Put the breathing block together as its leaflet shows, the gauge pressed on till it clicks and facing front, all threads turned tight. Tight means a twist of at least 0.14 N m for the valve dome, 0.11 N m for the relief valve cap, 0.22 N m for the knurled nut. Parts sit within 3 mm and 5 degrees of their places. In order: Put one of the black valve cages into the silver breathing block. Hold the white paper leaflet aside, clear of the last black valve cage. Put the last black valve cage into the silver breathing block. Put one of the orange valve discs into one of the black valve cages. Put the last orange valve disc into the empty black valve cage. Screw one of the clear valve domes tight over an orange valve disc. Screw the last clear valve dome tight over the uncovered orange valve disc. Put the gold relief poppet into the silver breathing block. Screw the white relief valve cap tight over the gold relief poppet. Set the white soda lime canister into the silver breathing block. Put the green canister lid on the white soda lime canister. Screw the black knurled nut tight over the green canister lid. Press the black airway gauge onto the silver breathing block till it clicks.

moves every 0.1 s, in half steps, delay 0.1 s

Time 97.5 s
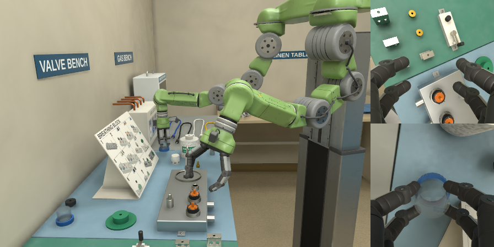C515 R467627619500600500523500403029t519477646i518522646m482522646r482476646e541559597 L508592427457587477416470545061t518539647i518462647m482462647r482538647e602558476

R498480405500458500500
R497474385500448500500
R498472376500442500500t500510497i500486496m500487496r500515495
R496472375500442500500t500511496i500484495m500485495r500517494
R495474377498442499500t500513496i500482494m500483494r500519494
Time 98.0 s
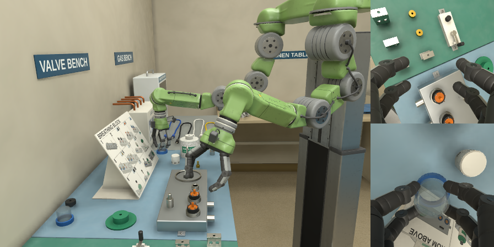C515 R466622593500600501560501420029t519478646i518522646m482522646r482476646e543561585 L508592427457587477416470544061t518539647i518462647m482462647r482538647e602558476

R495474377498442499500t499513495i500481493m500482493r500520493
R498474376500442500500
R504474378498442499500t499508497i500487496m500488496r500513496
R511476378497442501500
R521480377497440501500t499510497i500485495m500486496r500516495
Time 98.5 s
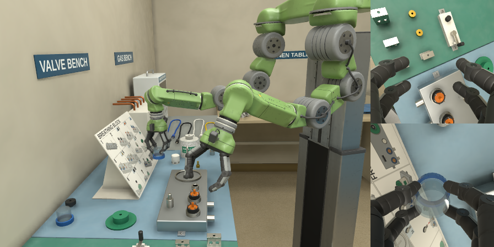C515 R465615559500600501593500464028t519478646i518522646m482522646r482476646e542558571 L508592427457587477416470545061t518539647i518462647m482462647r482538647e602558476

R532484380500440500500t499509497i500487496m500488496r500514496
R538488381500440500500i500486496m500487496r500515496
R548492385498440499500t500511497i500484495m500484495r500517495
R557494389498440499500t500509497i500487496m500488496r500514496
R565498392498440499500
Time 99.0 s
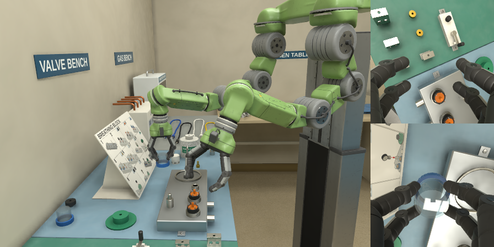C515 R474612525500600501598500521029t519478646i518522646m482522646r482476646e544556557 L508592427457587477416470544061t518539647i518462647m482462647r482538647e602558476

R565498394498442499500t499510497i500485495m500486496r500516495
R565498394500442500500t499509497i500486496r500515496
R565498394499442502500t499511496i500484495m500484495r500517494
R568500394498442499500t499512496i500482494m500482494r500519494
R565498399498444499500t499513495i500481493r500520493
